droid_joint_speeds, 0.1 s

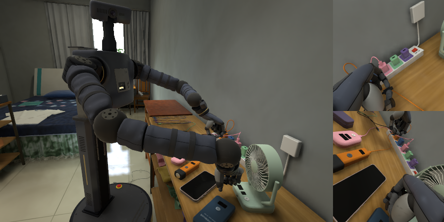R joints 62 34 -63 50 101 -69 -73, 640 -242 33, 0 0 -100, 24 97 0, 0, tips 21 44 80, 17 47 124, 6 43 75, -10 40 66, -21 34 61. L joints 69 24 -84 95 30 -77 100, 609 39 90, 11 -22 -97, -94 -35 -3, 1, tips 18 -34 107, 19 -55 108, 7 -44 65, -10 -42 58, -22 -41 53. Torso joints 679. Base. Camera 593 -755 442, -28 92 -28, 95 30 3

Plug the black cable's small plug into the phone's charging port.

[0.00, 0.00, 0.00, 0.00, 0.00, 0.00, 0.00, 1.00, 0.000, 0.000, 0.000, 0.000, 0.000, 0.000, 0.000, 0.000, 0.000, 0.000, 0.000, 0.000, 0.000, 0.000, 0.000, 0.02, -0.06, -0.03, -0.13, 0.06, 0.17, -0.22, 0.99, 0.000, 0.000, 0.000, 0.000, 0.000, 0.000, 0.000, 0.000, 0.000, 0.000, 0.000, 0.000, 0.000, 0.000, 0.000, 0.000, 0.000, 0.000, 0.00]
